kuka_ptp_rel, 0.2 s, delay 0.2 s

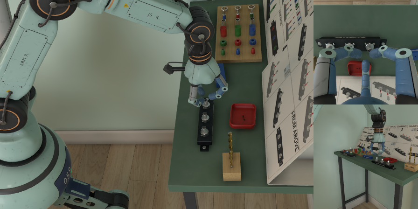R joints -12 21 95 -3 53 -44, 481 108 60, 1 0 -100, 54 84 0, 19, tips 0 -17 133, 15 9 133, -15 9 133. Torso joints 191. Camera 552 -797 958, -16 70 -70, 99 8 -15

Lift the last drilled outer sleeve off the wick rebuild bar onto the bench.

PTP_REL {A1 -0.05, A2 0.14, A3 -0.07, A4 -0.01, A5 -0.04, A6 0.06}
GRIP(19.1)
